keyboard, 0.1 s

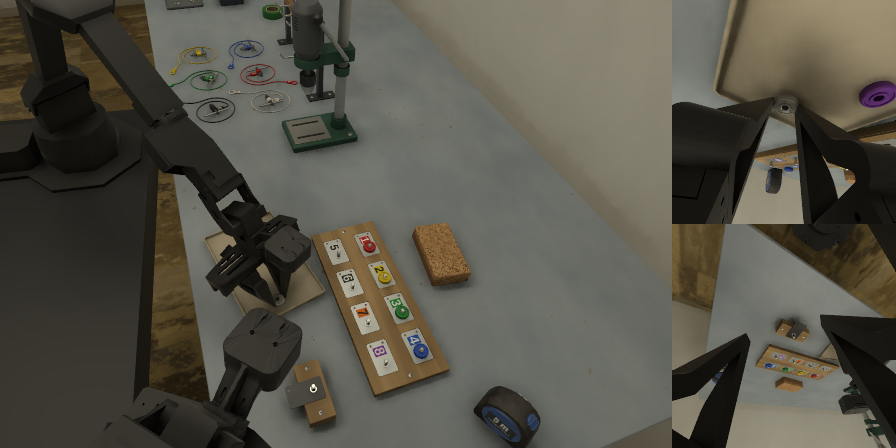R -65 452 97, 12 96 24, -89 0 46, 66. L -65 593 357, 33 91 -26, 61 0 79, 21. Camera 612, 3 76 65, 100 -4 0

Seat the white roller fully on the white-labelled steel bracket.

L> d1 r4 w1 x10
